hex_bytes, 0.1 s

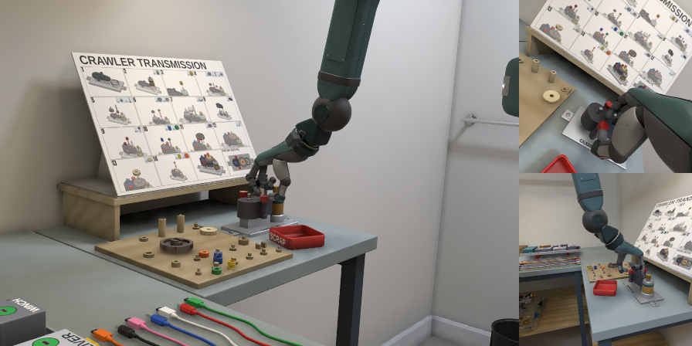R 22 268 1241, -15 99 -3, -69 -8 72, 12, tips 17 28 106, 18 66 108, 7 43 75. Base. Camera 336, 1 17 99, 100 -5 0

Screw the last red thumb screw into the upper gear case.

800800800800800800DFC800800800800800800800800800800800800
